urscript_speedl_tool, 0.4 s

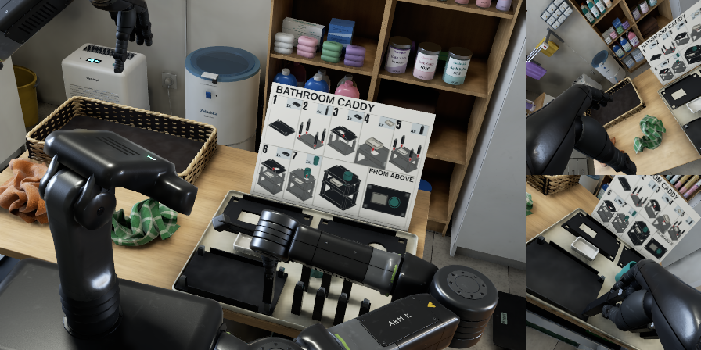R 74 856 846, -3 100 4, 31 -3 95, 4, tips 15 34 124, 15 61 125, 7 45 62, -10 42 56, -22 42 51. L -202 472 985, 0 100 0, -23 0 -97, 96, tips 15 12 123, 21 -106 124, 4 -106 125, -13 -107 122, -28 -104 102. Base. Camera 996, 4 59 80, 100 -6 0

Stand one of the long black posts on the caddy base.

speedl(in_tool([-0.001, 0.000, 0.026, 0.00, 0.01, 0.00]), a=5) # right
rq_move(255) # right
set_thumb([0.000, 0.000, 0.000]) # right
set_index([0.000, 0.000, 0.000]) # right
set_middle([0.000, 0.000, 0.000]) # right
set_ring([0.000, 0.000, 0.000]) # right
set_little([0.000, 0.000, 0.000]) # right
speedl(in_tool([0.000, -0.001, 0.000, 0.00, 0.00, 0.00]), a=5) # left
rq_move(0) # left
set_thumb([0.000, 0.000, 0.000]) # left
set_index([0.000, 0.000, 0.000]) # left
set_middle([0.000, 0.000, 0.000]) # left
set_ring([0.000, 0.000, 0.000]) # left
set_little([0.000, 0.000, 0.000]) # left
set_base([0.000, 0.000, 0.000])
